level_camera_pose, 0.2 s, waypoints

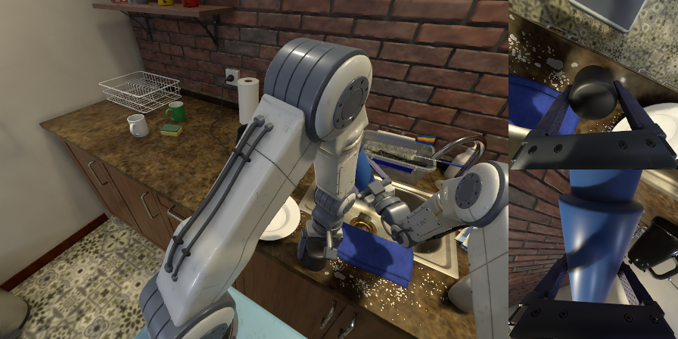R 321 451 555, -30 -13 95, -83 52 -19, 73. L 173 595 325, 0 100 0, -100 0 4, 73. Camera 621, 0 65 76, 100 0 0
R580613389470487595417552481073 L543649331500600500400500504073

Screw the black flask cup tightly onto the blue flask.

R580613389470487595417552481063 L543649331500600500400500504063
